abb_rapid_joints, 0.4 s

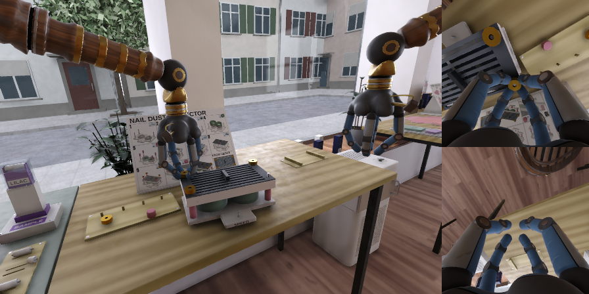R joints 102 94 -128 138 62 -62 23, 314 -477 147, 0 0 -100, 94 33 0, 30, tips 0 -25 178, 25 0 179, 0 25 178, -25 0 179. L joints 28 80 -112 105 73 -71 3, 583 30 111, 0 0 -100, -18 98 0, 21, tips 0 21 178, 23 -4 178, -2 -20 178, -19 0 178. Torso joints 477. Base. Camera 8 219 378, 83 -47 -31, -51 -86 -6
T_ROB_R: MoveAbsJ [102.0,94.1,-128.3,138.2,61.9,-62.2,22.5], vmax, fine, tool0;
T_ROB_R: g_MoveTo 30.3;
T_ROB_R: Set_thumb [0.0,-25.2,178.5];
T_ROB_R: Set_index [25.0,0.3,178.8];
T_ROB_R: Set_middle [0.3,24.7,178.4];
T_ROB_R: Set_ring [-25.0,-0.4,178.6];
T_ROB_L: MoveAbsJ [27.8,79.6,-112.5,105.1,72.9,-71.5,2.9], vmax, fine, tool0;
T_ROB_L: g_MoveTo 21.0;
T_ROB_L: Set_thumb [0.0,20.8,178.1];
T_ROB_L: Set_index [22.8,-3.8,178.1];
T_ROB_L: Set_middle [-2.1,-19.8,177.9];
T_ROB_L: Set_ring [-18.8,0.0,177.9];
Set_torso [476.8];
Set_base [0.0,0.0,0.0];

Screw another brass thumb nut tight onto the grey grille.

T_ROB_R: MoveAbsJ [102.0,94.0,-128.4,138.3,61.8,-62.2,22.6], vmax, fine, tool0;
T_ROB_R: g_MoveTo 30.7;
T_ROB_R: Set_thumb [0.0,-25.3,178.5];
T_ROB_R: Set_index [25.4,0.2,179.0];
T_ROB_R: Set_middle [0.8,24.4,178.4];
T_ROB_R: Set_ring [-25.3,-0.3,178.8];
T_ROB_L: MoveAbsJ [26.6,82.5,-115.0,105.6,74.7,-68.3,-26.0], vmax, fine, tool0;
T_ROB_L: g_MoveTo 5.8;
T_ROB_L: Set_thumb [0.0,4.0,168.6];
T_ROB_L: Set_index [-3.8,7.2,162.0];
T_ROB_L: Set_middle [7.6,5.1,163.0];
T_ROB_L: Set_ring [4.1,-3.0,163.5];
Set_base [-0.2,0.1,0.0];
